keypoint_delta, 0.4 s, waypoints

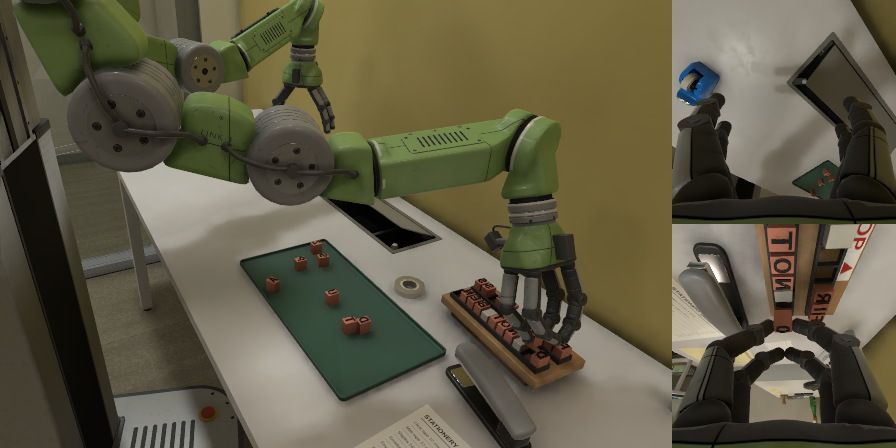R 305 409 478, 20 89 -42, 90 0 43, 16, tips 18 -16 146, 18 15 146, -18 8 144, -18 -7 143. L -67 342 1149, 0 100 0, 95 0 -31, 126, tips 18 74 147, 18 -74 147, -18 -74 147, -18 74 147. Base. Camera 504, 3 48 88, 100 -6 0

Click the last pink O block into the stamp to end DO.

R501516501514501506485501493t500529484i500461476m500470479r500531479 L500500500
